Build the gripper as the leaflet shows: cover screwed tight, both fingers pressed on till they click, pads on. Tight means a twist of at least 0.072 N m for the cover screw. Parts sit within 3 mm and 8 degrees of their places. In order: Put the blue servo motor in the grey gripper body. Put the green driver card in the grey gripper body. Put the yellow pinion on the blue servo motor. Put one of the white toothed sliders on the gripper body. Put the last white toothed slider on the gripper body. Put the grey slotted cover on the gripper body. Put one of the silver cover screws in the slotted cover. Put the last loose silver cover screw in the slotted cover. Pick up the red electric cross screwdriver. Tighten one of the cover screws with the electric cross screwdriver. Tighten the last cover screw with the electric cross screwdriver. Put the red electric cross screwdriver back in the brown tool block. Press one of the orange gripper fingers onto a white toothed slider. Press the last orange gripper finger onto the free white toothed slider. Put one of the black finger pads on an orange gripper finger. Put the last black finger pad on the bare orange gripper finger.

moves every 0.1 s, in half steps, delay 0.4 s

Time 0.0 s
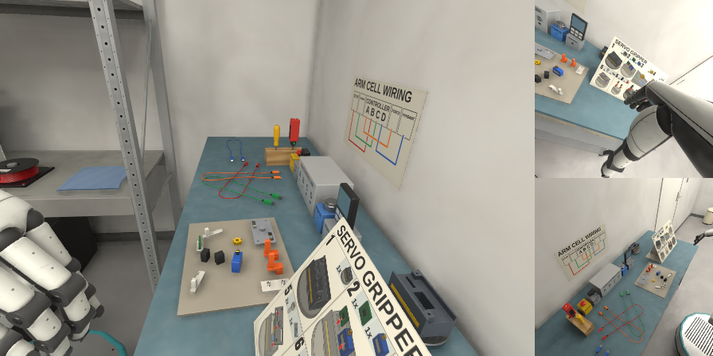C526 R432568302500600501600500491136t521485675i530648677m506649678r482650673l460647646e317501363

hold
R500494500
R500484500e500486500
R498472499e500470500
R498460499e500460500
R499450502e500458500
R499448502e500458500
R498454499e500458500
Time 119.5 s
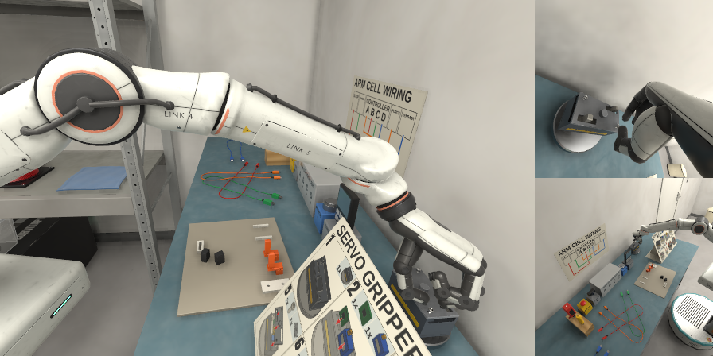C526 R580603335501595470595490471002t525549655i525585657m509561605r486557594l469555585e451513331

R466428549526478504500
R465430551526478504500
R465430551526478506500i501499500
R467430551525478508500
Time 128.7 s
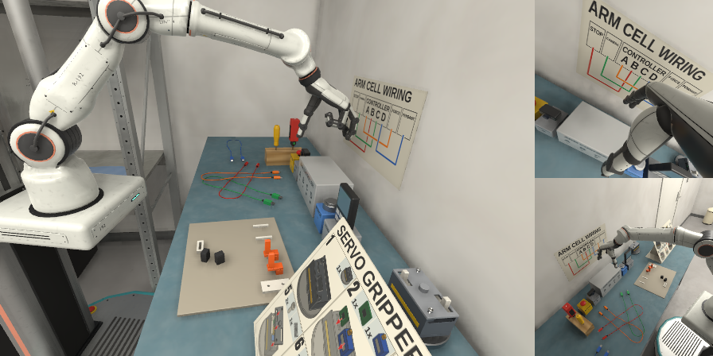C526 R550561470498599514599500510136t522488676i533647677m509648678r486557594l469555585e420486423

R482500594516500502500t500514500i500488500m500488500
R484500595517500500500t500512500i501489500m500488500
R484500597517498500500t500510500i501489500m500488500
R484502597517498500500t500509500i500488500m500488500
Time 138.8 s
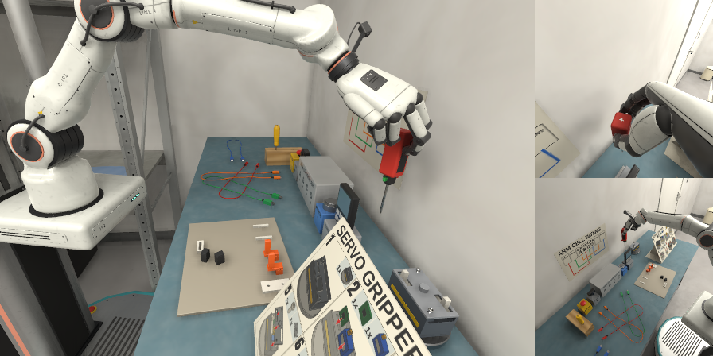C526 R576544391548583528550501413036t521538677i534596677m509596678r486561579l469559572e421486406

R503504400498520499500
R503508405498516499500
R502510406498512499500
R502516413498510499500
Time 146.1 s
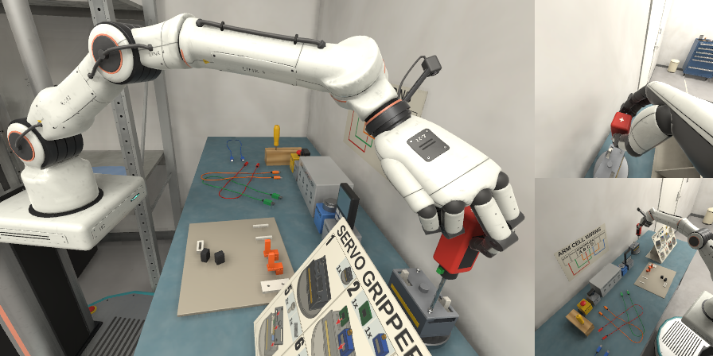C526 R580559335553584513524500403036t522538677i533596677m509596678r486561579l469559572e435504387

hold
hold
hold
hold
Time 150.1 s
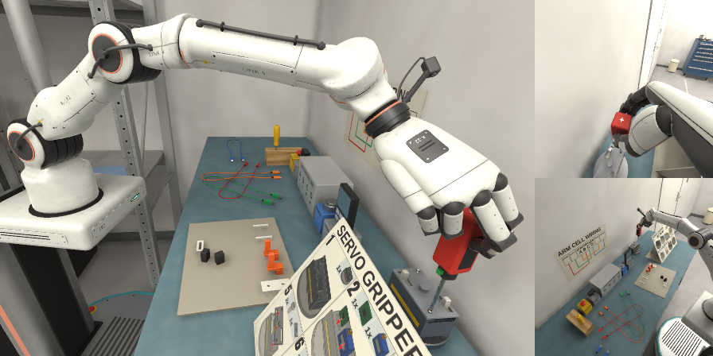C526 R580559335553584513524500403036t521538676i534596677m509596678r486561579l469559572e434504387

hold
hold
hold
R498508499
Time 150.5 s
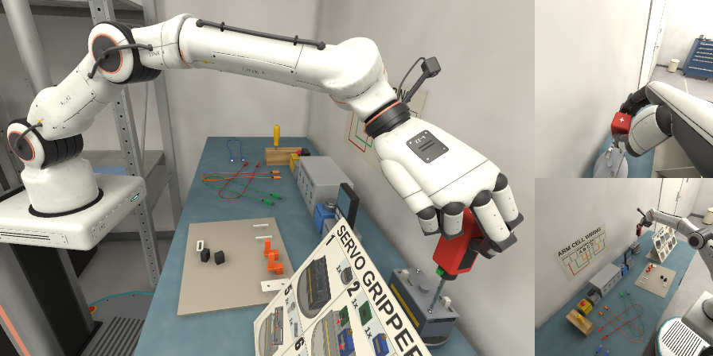C526 R580559335553584513524500403036t521538676i534596677m509596678r486561579l469559572e434504387

hold
hold
R496508500
hold
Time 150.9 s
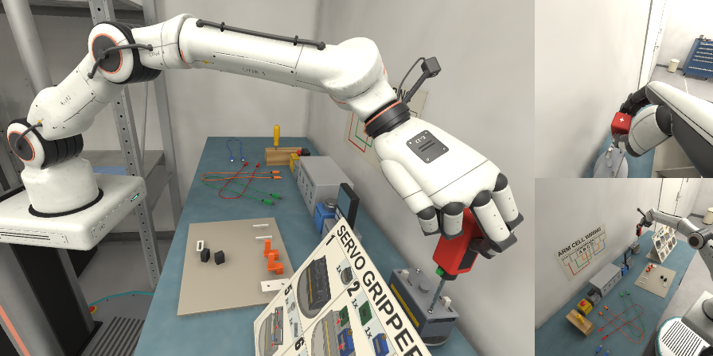C526 R580559335553584513524500403036t521538676i534596677m509596678r486561579l469559572e434504387

hold
hold
hold
R497508501
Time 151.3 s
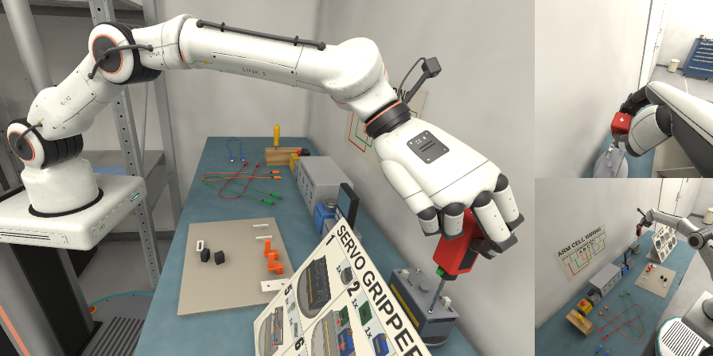C526 R580559335553584513524500403036t521538676i534596677m509596678r486561579l469559572e435504387

hold
hold
Rt502526493m499485494
hold
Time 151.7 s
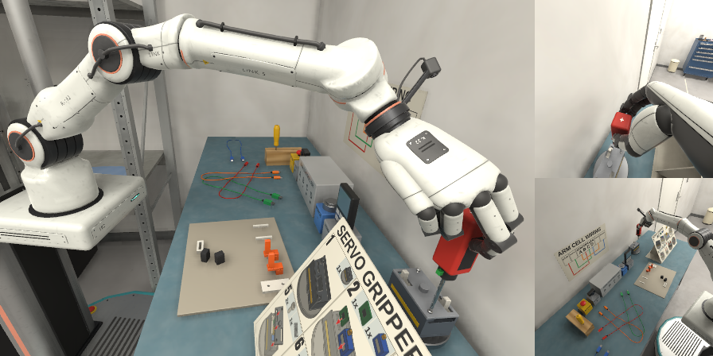C526 R580559335553584513524500403036t521538676i534596677m509596678r486561579l469559572e434504387

hold
hold
hold
hold
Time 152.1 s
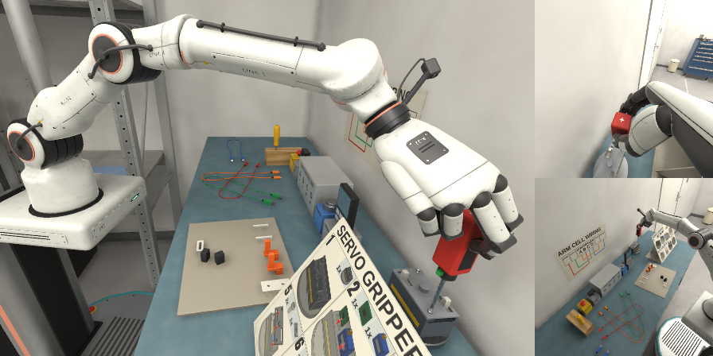C526 R580560335553584513524500403036t521538676i534596677m509596678r486561579l469559572e435504387

hold
hold
hold
hold
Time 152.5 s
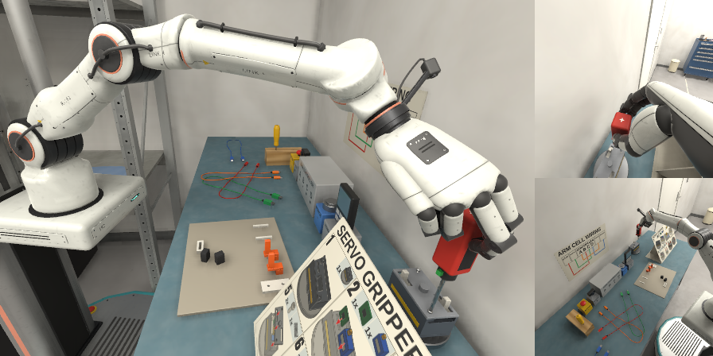C526 R580560335553584513524500403036t521538676i534596677m509596678r486561579l469559572e435504387

R496508500
hold
hold
R498508499
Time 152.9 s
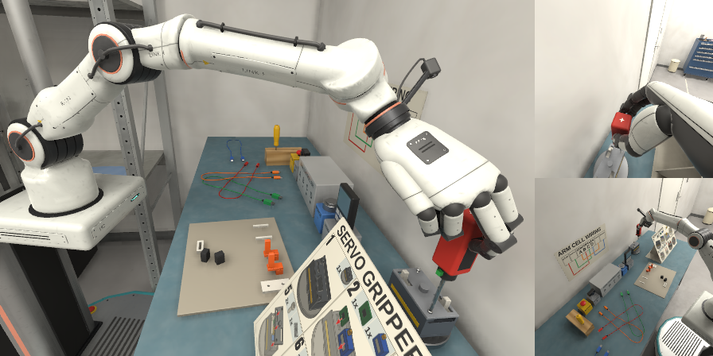C526 R580560335553584513524500403036t521538676i534596677m509596678r486561579l469559572e435504387

hold
hold
hold
hold
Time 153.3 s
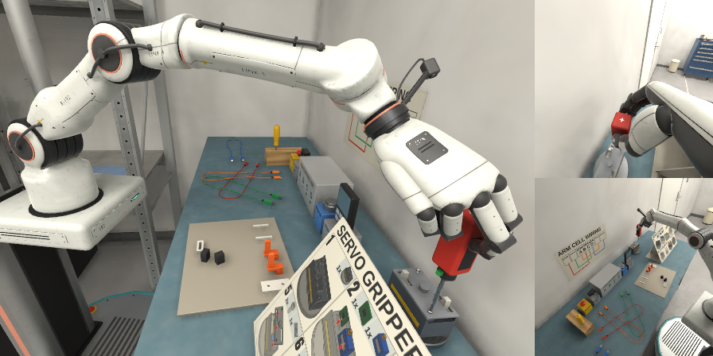C526 R580560335553584513525500403036t521538676i534595677m509596678r486561579l469559572e434503387

hold
hold
hold
hold
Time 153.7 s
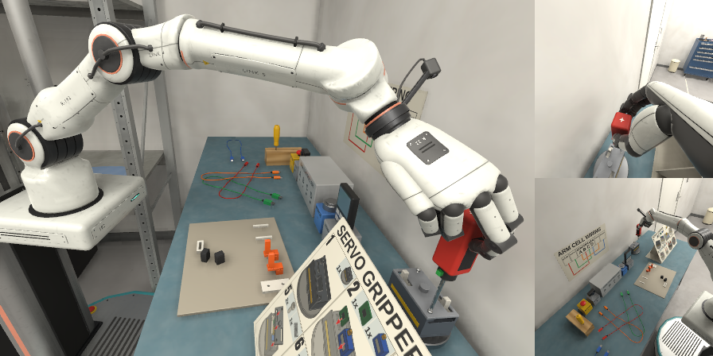C526 R580560335553584513525500403036t521538676i534596677m509596678r486561579l469559572e435504387

Rt504526493
hold
hold
hold
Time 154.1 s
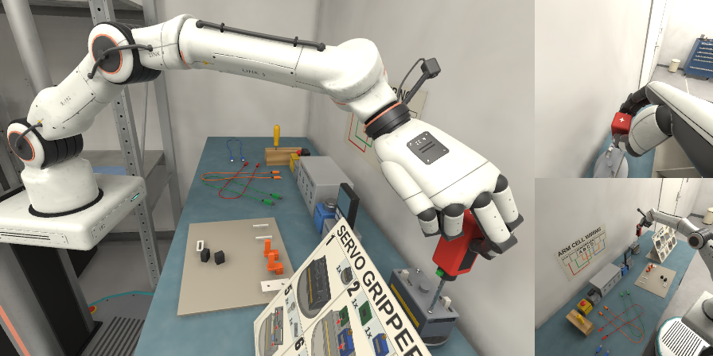C526 R580560335553584513525500403036t521538676i534596677m509596678r486561579l469559572e435504387

hold
hold
hold
hold
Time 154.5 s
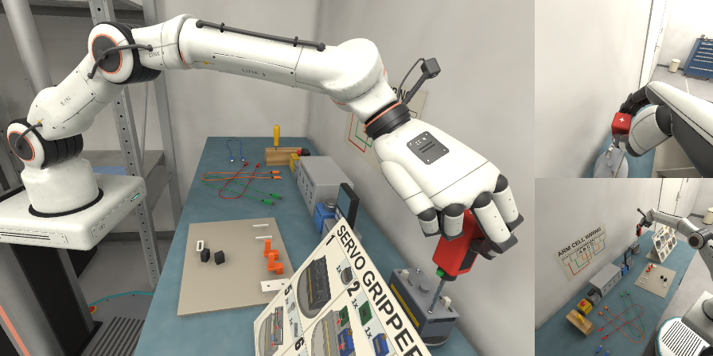C526 R580560335553584514525500403036t520539676i534595677m509596678r486561579l469559572e434504387

hold
hold
Rt507525493m499483493
hold
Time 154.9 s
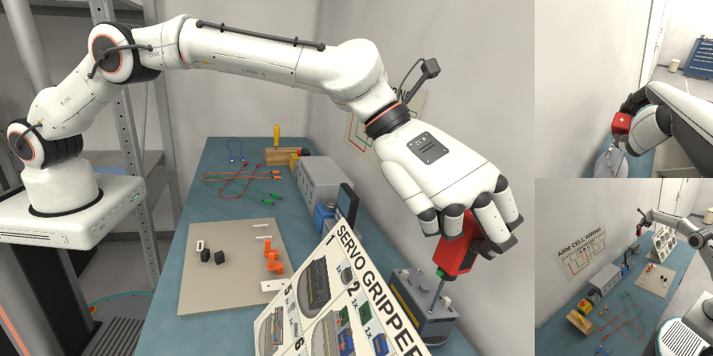C526 R580560335553584513525500403036t520539676i534595677m509596678r486561579l469559572e434504387

hold
hold
hold
hold
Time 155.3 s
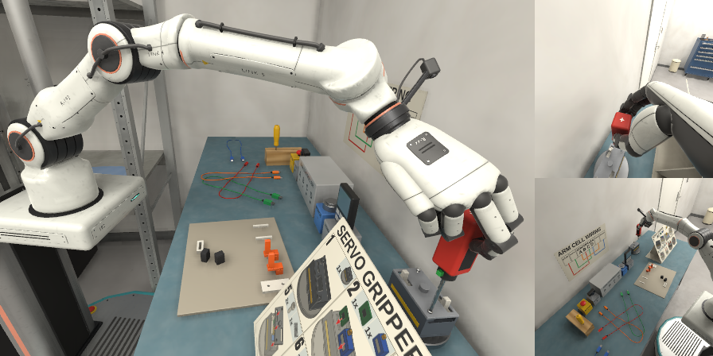C526 R580560335553584514525500403036t521539676i534595677m509596678r486561579l469559572e434504387

hold
hold
hold
hold
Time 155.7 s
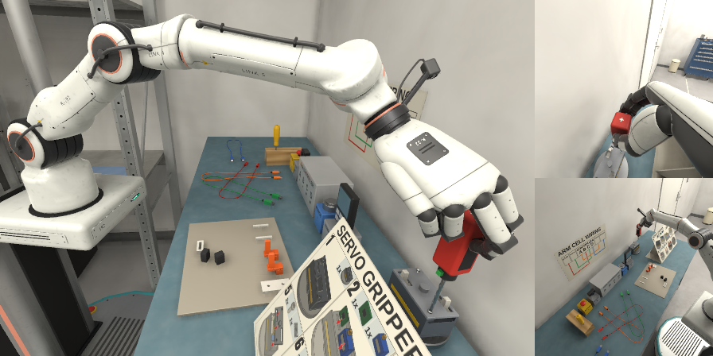C526 R580560335553584513525500403036t522538676i534596677m509596677r486561579l469559572e434504387

hold
hold
hold
hold
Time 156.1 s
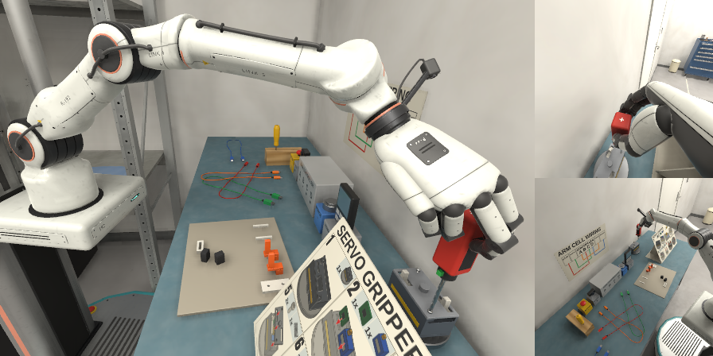C526 R580560335553584514525500403036t521538676i534595677m510596678r486561579l469559572e434504387

hold
hold
hold
hold
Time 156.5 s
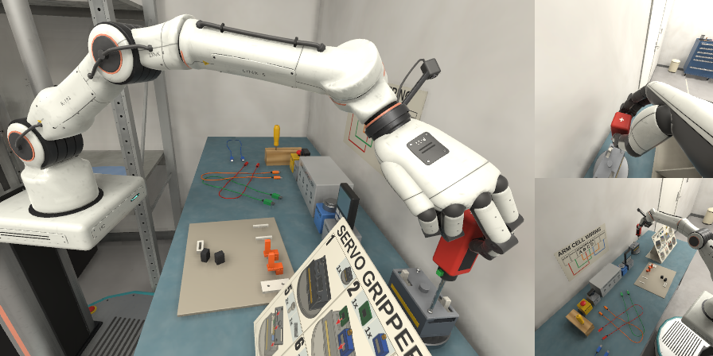C526 R580560335553584513525500403036t522538676i534595677m510596677r486561579l469559572e434504387

hold
hold
hold
hold
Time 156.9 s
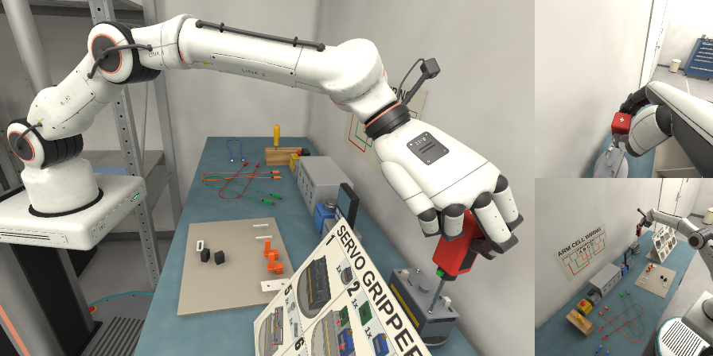C526 R580560335553584514525500403036t521539676i534595677m510596678r486561579l469559572e434504387

hold
hold
hold
hold
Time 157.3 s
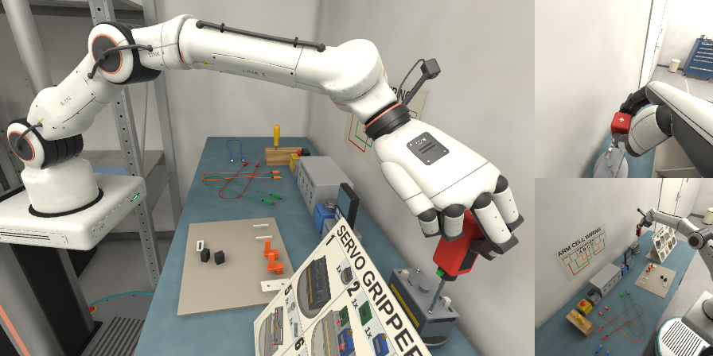C526 R580560335553584513525500403036t521538676i534595677m510596677r486561579l469559572e434504387

hold
hold
hold
Rt507525493i497488497
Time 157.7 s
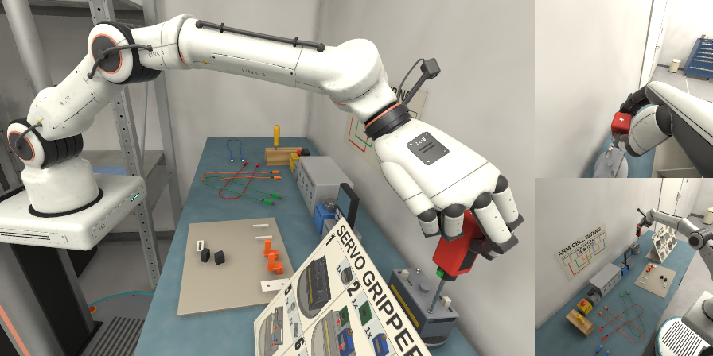C526 R580560335553584514525500403036t521539676i534595677m510596677r486561579l469559572e434504387

hold
hold
hold
hold
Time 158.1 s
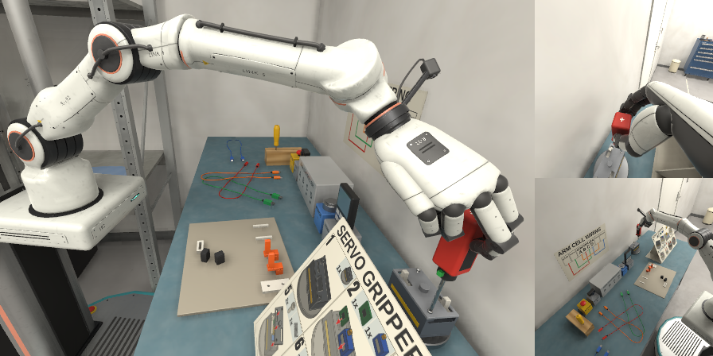C526 R580560335553584514525500403036t520539676i534595677m510597678r486561579l469559572e434504387

hold
hold
hold
hold
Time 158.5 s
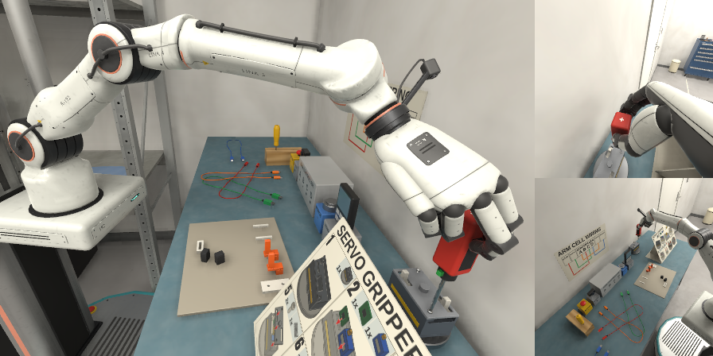C526 R580560335553584513525500403036t522538676i533596677m509596677r486561579l469559572e434504387

hold
hold
hold
hold
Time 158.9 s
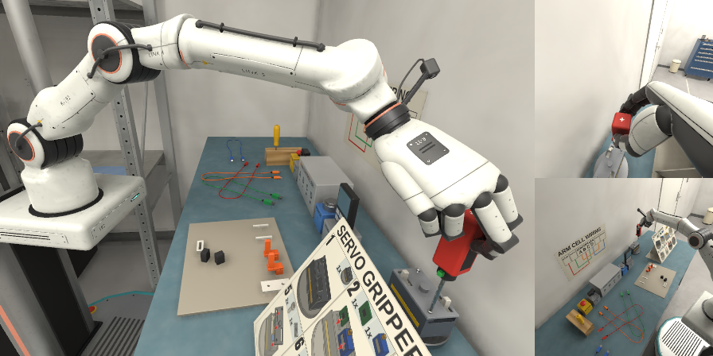C526 R580560336553584514526500403036t519539676i533595677m510597678r486561579l469559572e434504387

hold
hold
hold
hold
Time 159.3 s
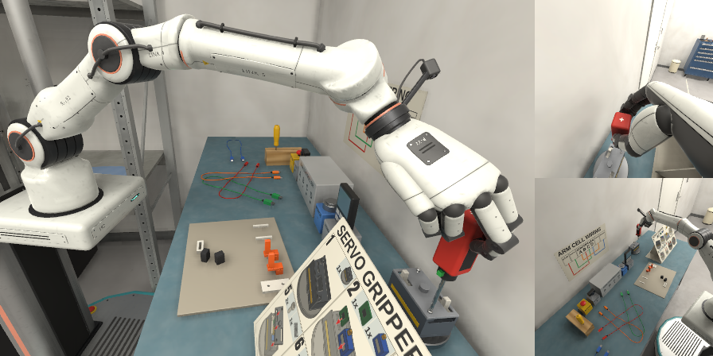C526 R580560335553584513525500403036t521538676i533595677m510597678r486561579l469559572e434504387

hold
hold
hold
Rt509526494i499488497m498483494
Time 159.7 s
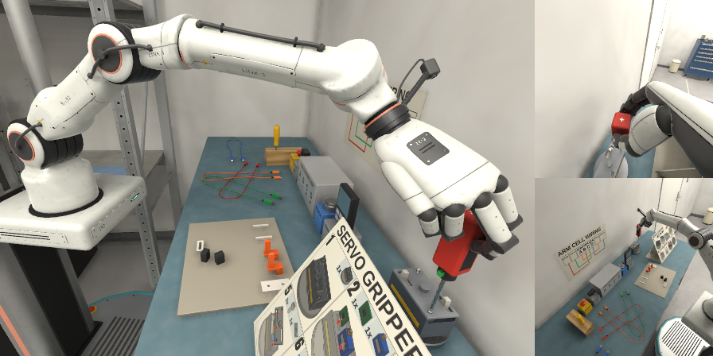C526 R580560335553584514525500403036t520539676i533595677m510597678r486561579l469559572e434504387

hold
hold
Rt511525493
hold
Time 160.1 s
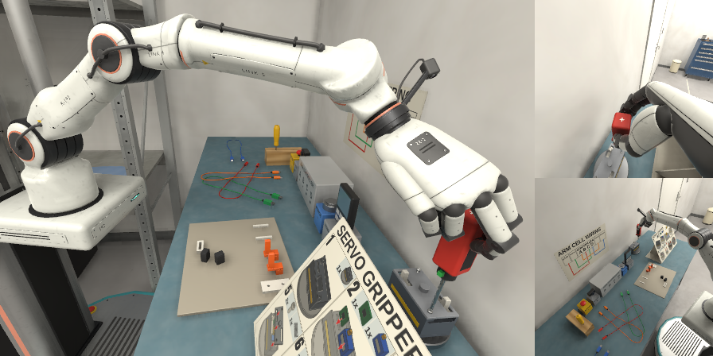C526 R580560336553584514526500403036t519539676i533595677m510597678r486561579l469559572e434504387

Rt512525493m498481492
hold
hold
hold
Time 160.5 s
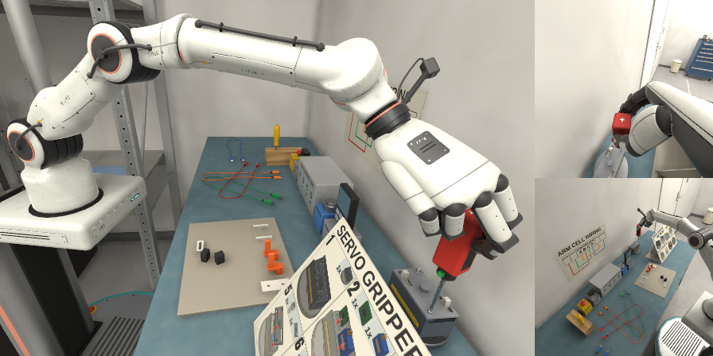C526 R580559336552584514526500404036t518539676i534595678m510598679r486561579l469559572e434504387

Rt513525493
hold
hold
hold
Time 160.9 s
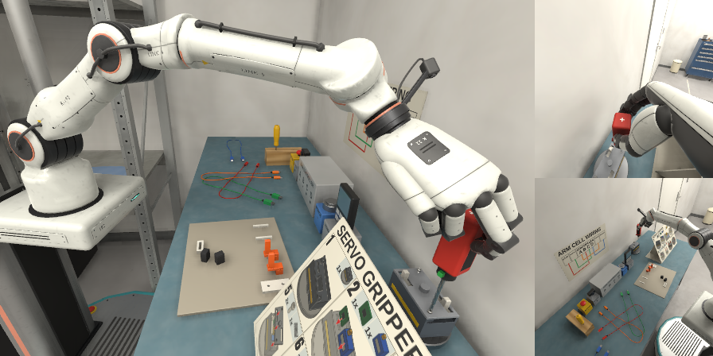C526 R580560336552584514526500404036t519539676i534595678m509598679r486561579l469559572e434504387

hold
hold
hold
hold
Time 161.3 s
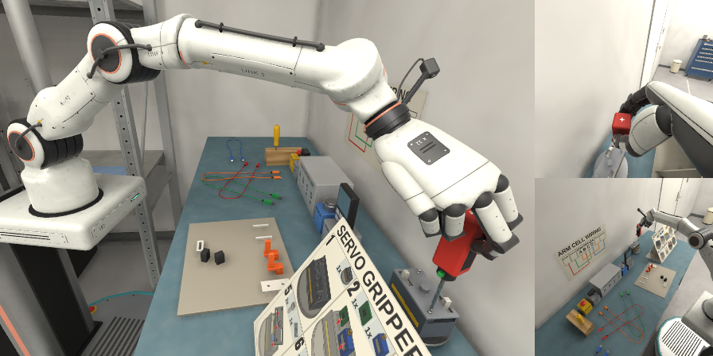C526 R580560335552584514526500404036t519539676i534595678m509598678r486561579l469559572e434504387

hold
hold
Rt513526493
hold
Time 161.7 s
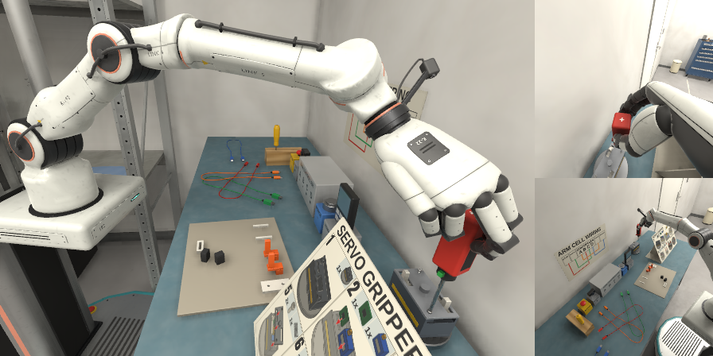C526 R580560335552584514526500404036t519539676i534595678m509598678r486561579l469559572e434504387

hold
hold
hold
hold
hold
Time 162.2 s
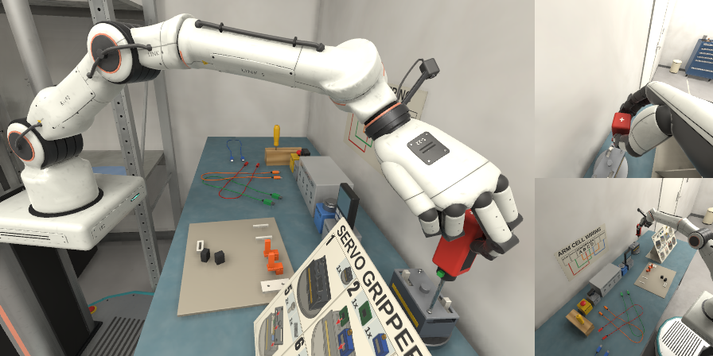C526 R580560335552584514526500403036t520539676i534595678m509598678r486561579l469559572e434504387

hold
hold
hold
hold
hold
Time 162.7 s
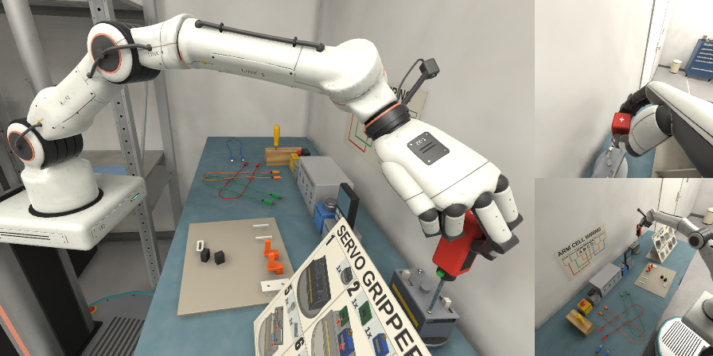C526 R580560335552584514526500403036t520539676i534595678m509597678r486561579l469559572e434504387

hold
hold
hold
hold
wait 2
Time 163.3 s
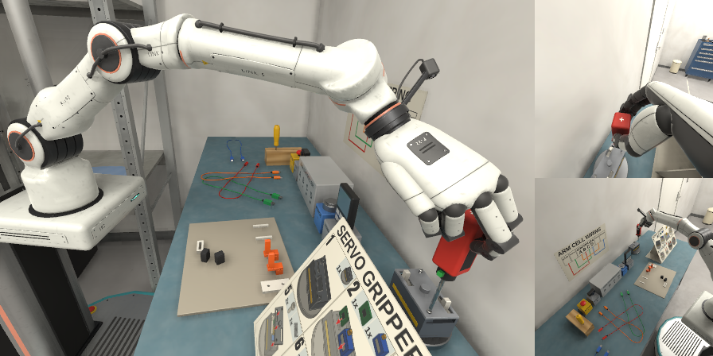C526 R580560335552584514526500403036t521539676i534595678m509597678r486561579l469559572e434504387

hold
hold
hold
hold
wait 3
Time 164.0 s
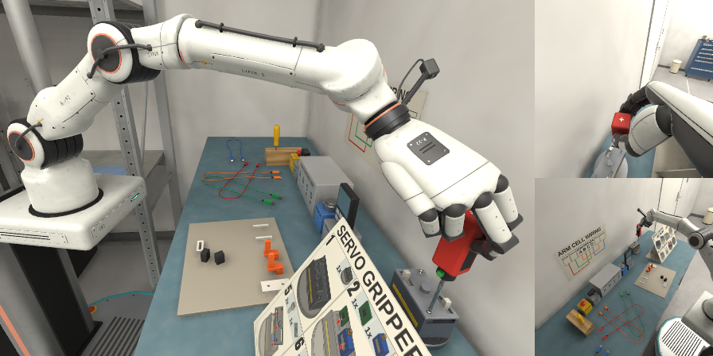C526 R580560335552584514526500403036t521539676i534595678m509597678r486561579l469559572e434504387

hold
hold
hold
hold
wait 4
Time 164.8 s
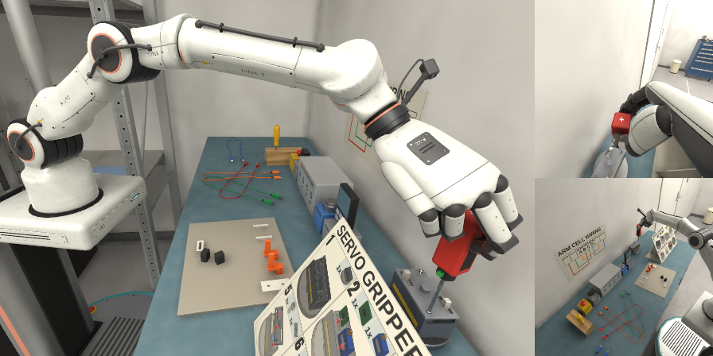C526 R580560335552584514526500403036t521539676i534595678m509597678r486561579l469559572e434504387

R496504499502496501500
R496502499502490501500
R497500497502488501500
R498498499502488501500
R498496499500488500500
R496494500500488500500
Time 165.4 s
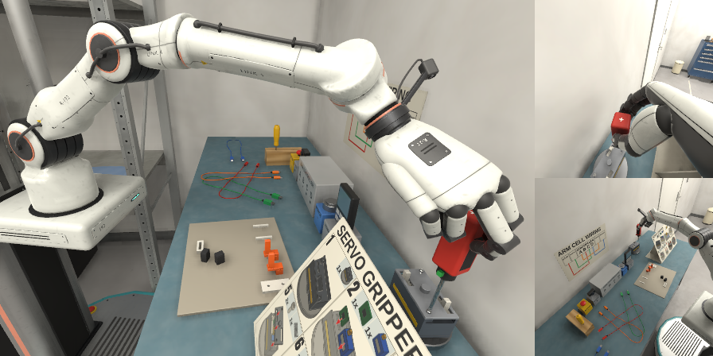C526 R580560335552584516530500405036t522538677i534595678m509596678r486561579l469559572e434503387

R496492500502488501500t506528492i498488496m499486495
R498492499503488499500
R498492499503484499500
R496490499502482501500t503529492i499488497m499488496
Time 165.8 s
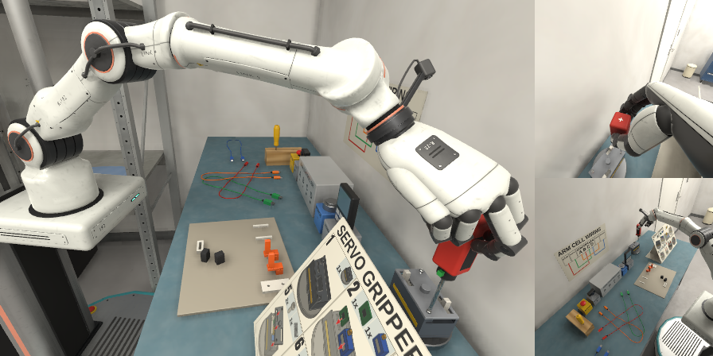C526 R580560335550584521540499408036t525537677i533595677m509594677r486561579l469559572e433503385

R496492499504482501500
R498492499503484499500t500528492m500489496
R498492499501488498500
R498488499501492498500
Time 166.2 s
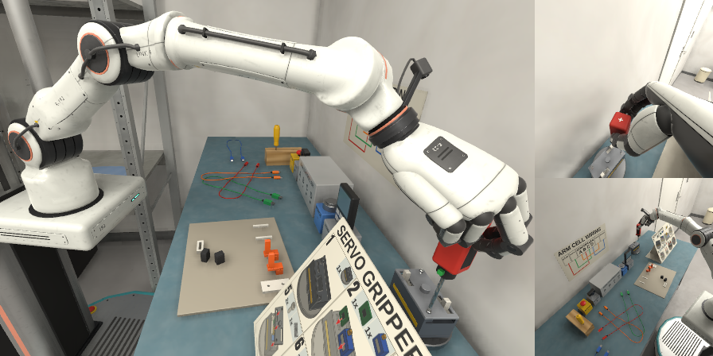C526 R580559335547584526550499413036t527537677i533595677m508593676r486561579l469559572e433504382

Rt499528492
hold
hold
hold
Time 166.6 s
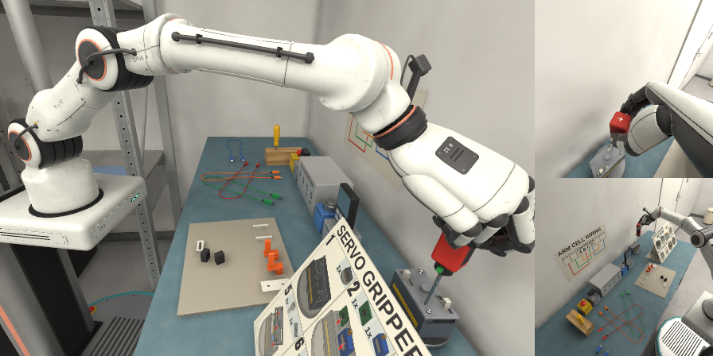C526 R580558335544584531559500419036t527537677i533595677m508593677r486561579l469559572e433506379

R497494501500498500500t499527492
hold
hold
hold
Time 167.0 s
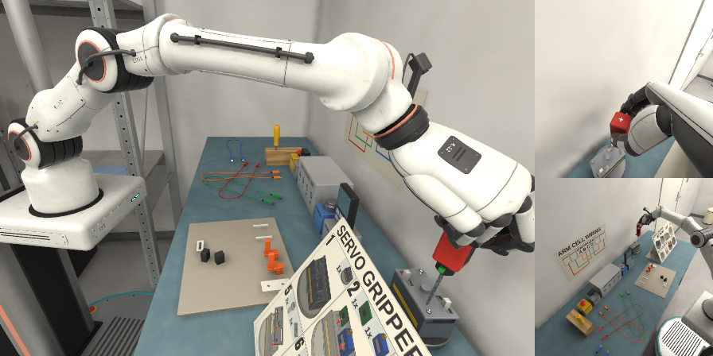C526 R580558335544584532560500420036t525537677i533595677m508594677r486561579l469559572e433506379

Rt499527492
hold
hold
hold
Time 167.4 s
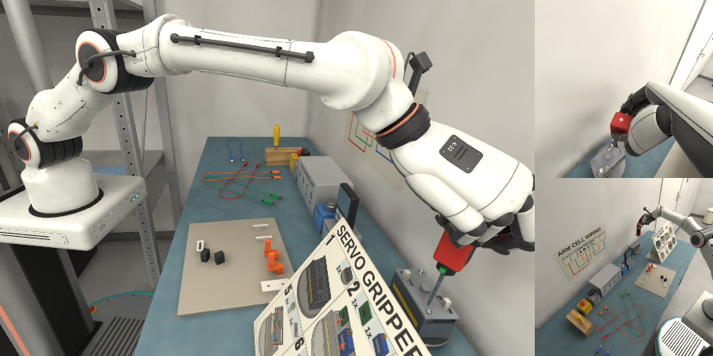C526 R580558335543584533560500420036t524537677i533595677m508594677r486561579l469559572e433507379

hold
hold
hold
Rt499527492i500488497
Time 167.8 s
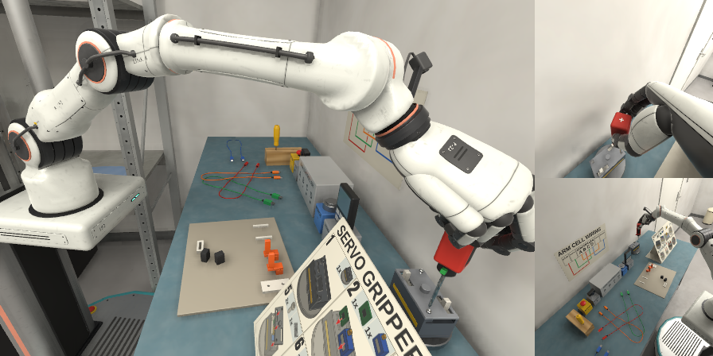C526 R580558335543584533560500420036t523538677i533595677m508595677r486561579l469559572e433507379

R496496500
hold
hold
hold
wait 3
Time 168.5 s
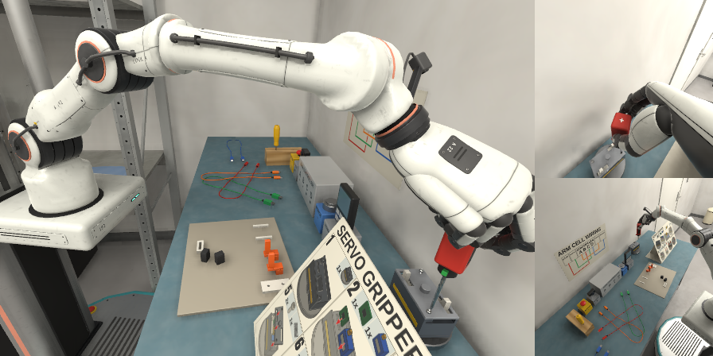C526 R580558335543584533560500420036t521538677i534594677m509596678r486561579l469559572e433507379

hold
hold
hold
hold
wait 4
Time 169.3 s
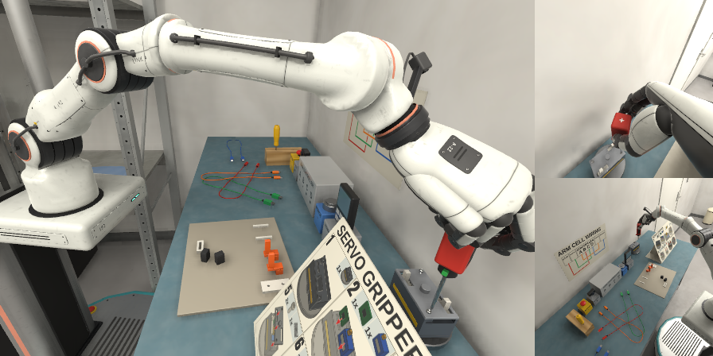C526 R580558335543584533560500420036t521538677i534594677m509596678r486561579l469559572e433507379

hold
hold
hold
hold
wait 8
